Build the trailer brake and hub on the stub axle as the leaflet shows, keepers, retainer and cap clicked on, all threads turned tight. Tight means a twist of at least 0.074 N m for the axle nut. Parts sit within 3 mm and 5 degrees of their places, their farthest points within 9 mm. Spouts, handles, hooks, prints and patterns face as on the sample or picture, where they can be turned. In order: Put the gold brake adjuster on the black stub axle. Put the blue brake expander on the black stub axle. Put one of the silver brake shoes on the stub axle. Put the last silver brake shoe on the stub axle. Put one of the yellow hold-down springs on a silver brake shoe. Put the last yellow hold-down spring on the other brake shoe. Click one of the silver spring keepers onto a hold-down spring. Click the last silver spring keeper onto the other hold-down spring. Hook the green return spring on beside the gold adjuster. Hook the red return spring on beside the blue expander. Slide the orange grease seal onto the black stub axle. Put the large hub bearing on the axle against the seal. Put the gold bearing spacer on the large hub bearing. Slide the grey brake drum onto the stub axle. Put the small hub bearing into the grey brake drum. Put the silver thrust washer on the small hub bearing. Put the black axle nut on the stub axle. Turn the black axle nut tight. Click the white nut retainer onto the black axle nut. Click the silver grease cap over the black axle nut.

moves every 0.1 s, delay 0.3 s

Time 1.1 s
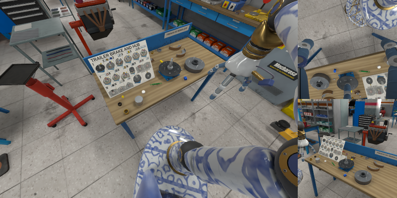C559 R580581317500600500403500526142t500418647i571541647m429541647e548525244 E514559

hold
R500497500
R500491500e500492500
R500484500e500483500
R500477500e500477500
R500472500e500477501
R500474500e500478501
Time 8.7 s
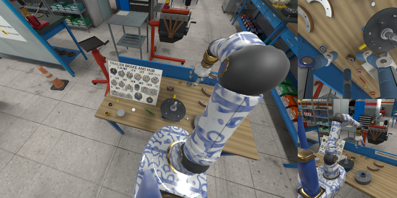C559 R582626364502600509400503492037t500470646i521512646m479512646e551532287 E514559

R500522522502495499500
R500522523502495499500
R500522523502495499500
R500523522502495499500
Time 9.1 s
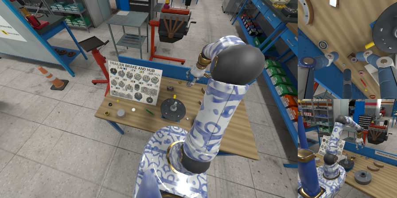C559 R582635373503599511401505484041t500471646i525514646m475514646e553538297 E514559

R500523522502495498500
R500523523502496498500
R500522523502495499500e500520520
R500522523502495499500
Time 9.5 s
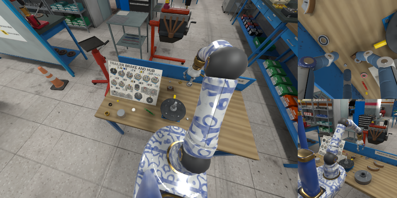C559 R582645383503599513403506477042t500471646i525514646m475514646e554544306 E514559

R500522523502495499500
R500523523502495499500
R500523522502495499500
R500522522502495498500
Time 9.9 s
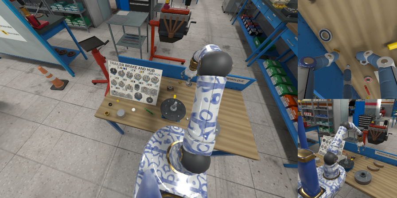C559 R582654393504599515405509471042t500471646i525514646m475514646e555553315 E514559

R500522523502495498500
R500523523502495499500
R500523522502496499500
R500523518502496499500
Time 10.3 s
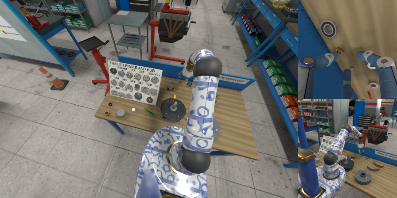C559 R582663402505598517407511464042t500471646i525514646m475514646e557563323 E514559

R500522514501497499500
R501514507
R500505502
R500500500501500500500
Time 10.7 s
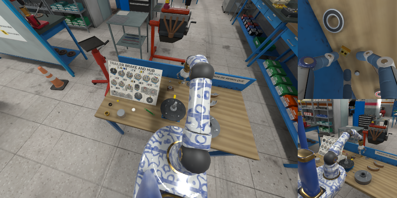C559 R582673411505598519410513458042t500471646i525514646m475514646e558574329 E514559

hold
R500501500
R501505504
R503511508
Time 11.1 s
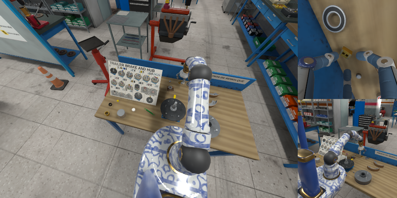C559 R583676412505598520410514458042t500471646i525514646m475514646e559578330 E514559

R504516510500501500500
R503518509
R501518505
R500515502
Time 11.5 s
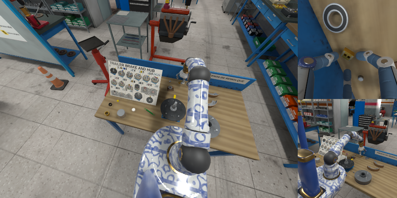C559 R583679414505598520410513458042t500471646i525514646m475514646e559582331 E514559

R500509500
hold
hold
Rt500502500i499499500m502499500
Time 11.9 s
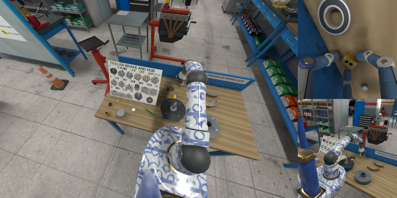C559 R584686416506598520410513459042t500471646i525514646m475514646e560589334 E514559

Rt500504500i497498500m504498500
Rt500504500
Rt500504500m504498500
Rt500504500i497498501m504498500
Rt500504500m504498500
Rt500504500i497498500m504498500
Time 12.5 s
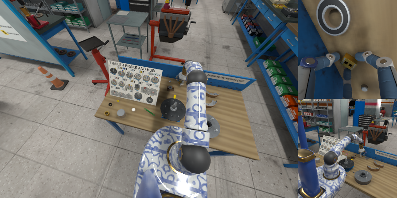C559 R584686416506598520410513459035t500474646i522513646m478513646e560590334 E514559

Rt500504500i496498500m504497500
Rt500504500i496498500m504497500
Rt500502500i496498500m500499500
Rt500503499i496498498m504498498
